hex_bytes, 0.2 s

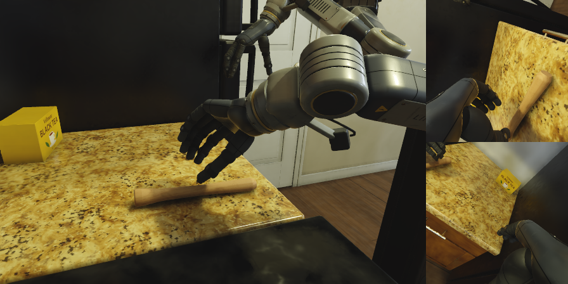R 102 115 814, 0 100 0, -95 0 -32, 96, tips 15 -12 123, 21 106 124, 4 106 125, -13 107 122, -28 104 102. L -18 205 422, -64 77 -4, 21 13 -97, 40, tips 15 -19 124, 21 -74 125, 4 -74 125, -13 -75 122, -27 -77 109. Camera 267, 0 37 93, 100 -1 0

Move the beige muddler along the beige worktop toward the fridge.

80080080080080080000080080080080080080080080080080080080080080080085A8028B78008008009A78027DE7FF80081280080081A80080081A80080081B800
